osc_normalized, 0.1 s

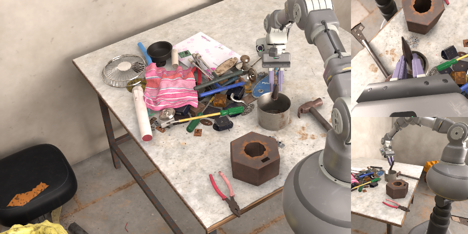R 481 243 878, -52 -9 -85, -17 99 0, 19. Camera -1004 129 2104, 70 24 -67, 25 -97 -8

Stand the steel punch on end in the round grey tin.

[-0.002, -0.002, -0.059, 0.000, 0.000, 0.000, 1.00]
